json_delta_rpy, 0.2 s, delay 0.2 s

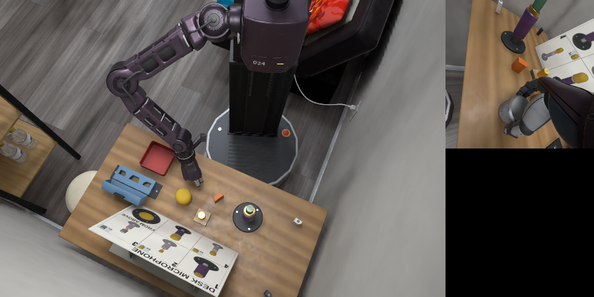R 367 -229 825, -17 -7 -98, 89 42 -18, 56, tips 12 4 104, 20 73 106, 6 73 106, -9 34 49, -18 34 45. Base. Camera 751 -81 2092, -36 -4 -93, -7 100 -2

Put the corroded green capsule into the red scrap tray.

{"arm": {"position": {"x": 0.7, "y": 0.1, "z": 6.6}}}
